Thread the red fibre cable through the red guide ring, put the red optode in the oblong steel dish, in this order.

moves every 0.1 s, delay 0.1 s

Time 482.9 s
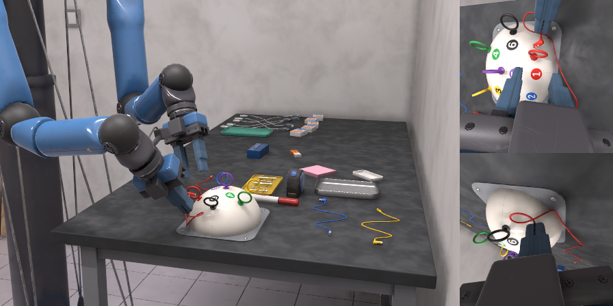C514 R480598524552576539415542531001e385558548 L482586544520586452415540535038e435564638

L500500500
hold
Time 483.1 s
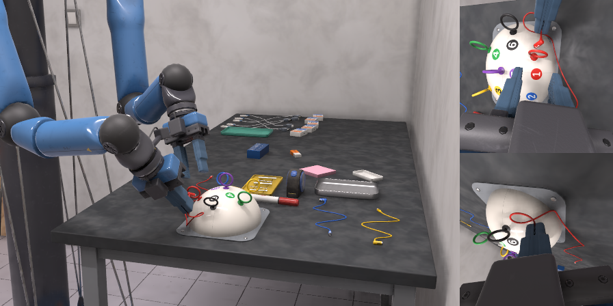C514 R480598524551576539415542531001e385558548 L482586544520586452415540535038e435564638

L500500500500500500492
R500500503
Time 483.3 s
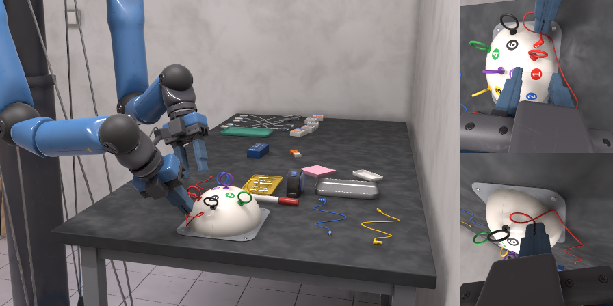C514 R480598524551576539415542531001e385558548 L482586544520586452415539535038e435564638

R500501506499500501500
R501501507
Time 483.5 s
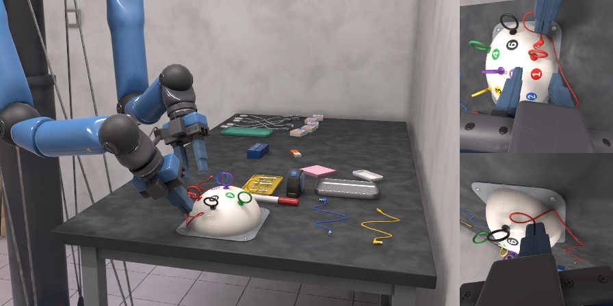C514 R480598525551576539415542531001e385558548 L482586544520586452415539535038e435564638

R502499507 L500500500500500500505
R502498507 L501502499
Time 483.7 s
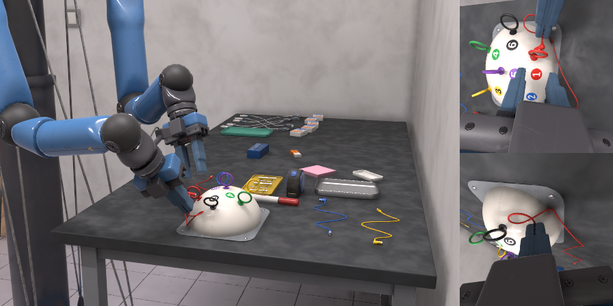C514 R480599526551577539414541530001e385559549 L482586544520586452415539535030e435564638

R501497507 L501505497500500500503
R501497507 L501506496
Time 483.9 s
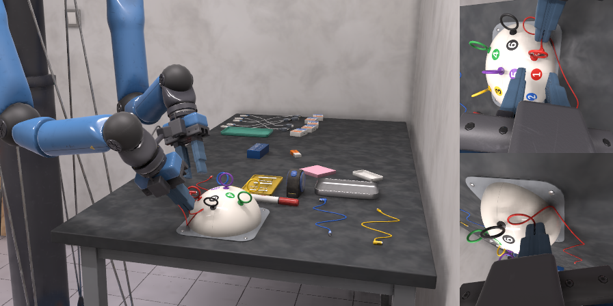C514 R481598528551577539414541530001e385559550 L482587544520586452415539535035e435564638

R501497508 L501505495500500500495
R501496508 L501505495
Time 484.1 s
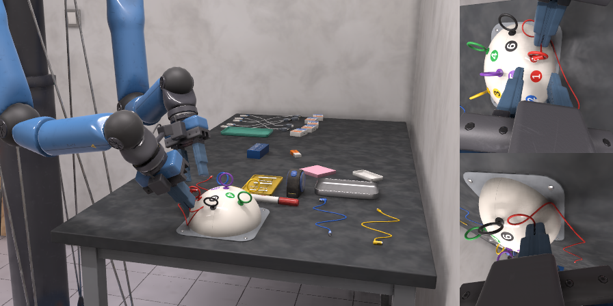C514 R481598529551577539414541530001e385559551 L483588543520586452415539535035e435564638

R501495507 L501505496
L501503498
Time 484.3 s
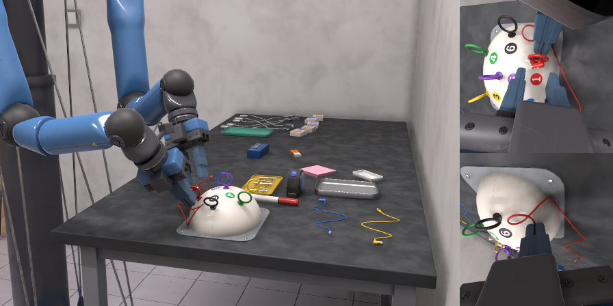C514 R481597531551577539414541530001e384559551 L483589542520586452415539535030e435564637

hold
hold
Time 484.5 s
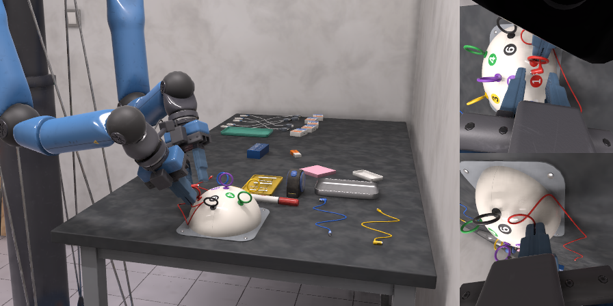C514 R481596532551577539414541530001e384559552 L483590542520586452415539535030e435563637

hold
hold
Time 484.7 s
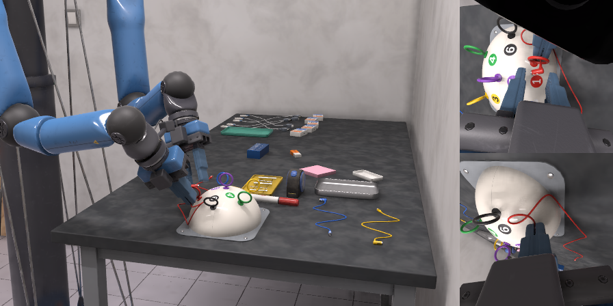C514 R481596532551577539414541530001e384559552 L483590542520586452415539535030e435563637

hold
hold
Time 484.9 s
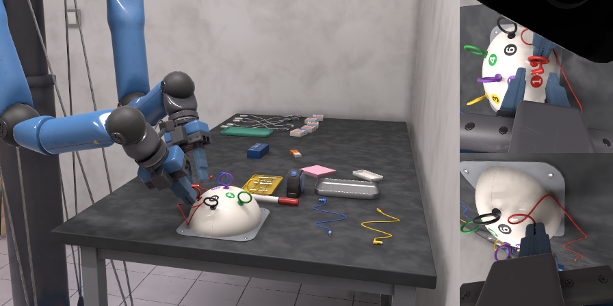C514 R481596532551577539414541530001e384559552 L483590541520586452415539535030e435563637

L500503498
L501505496
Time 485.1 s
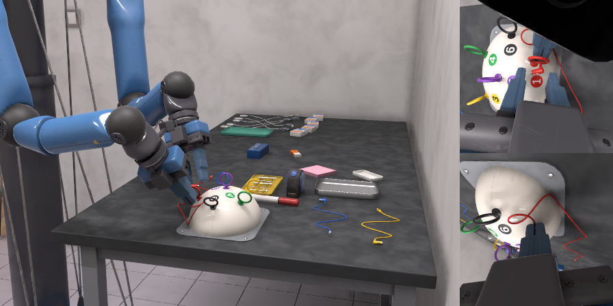C514 R481596532551577539414541530001e384559552 L483590542520586452415539535030e435563637

L501505495
L501505496501500500500
